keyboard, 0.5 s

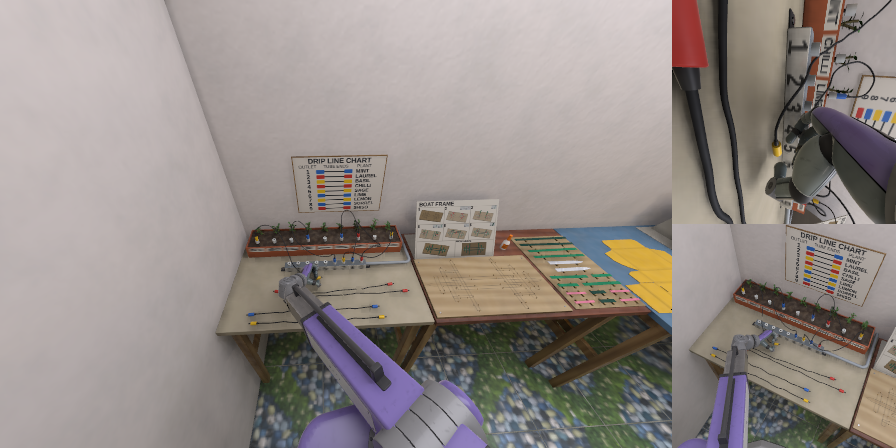R -79 876 644, 73 64 23, -30 0 95, 15, tips 17 24 104, 17 71 106, 6 37 87, -9 31 79, -19 32 71. Base. Camera 893, 0 64 76, 100 0 0

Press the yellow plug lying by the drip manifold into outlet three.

> d6 f14 w2 k1 e1
